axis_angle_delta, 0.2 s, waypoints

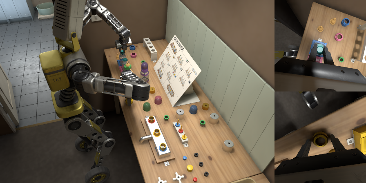R 312 -152 19, 0 -1 -100, 34 94 -1, 66. L 422 225 147, 4 48 -88, 100 -8 0, 21. Base. Camera -34 -1116 1076, 28 66 -69, 91 -41 -3

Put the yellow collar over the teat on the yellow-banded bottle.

right position: 0.1 0.1 -0.4; rotation: -0.38 -0.09 -0.92 0.4; gripper: 4.6
left position: 0.0 0.0 -1.4; rotation: -0.42 -0.62 -0.66 0.5; gripper: 3.4
base: 0.0 0.0 0.0
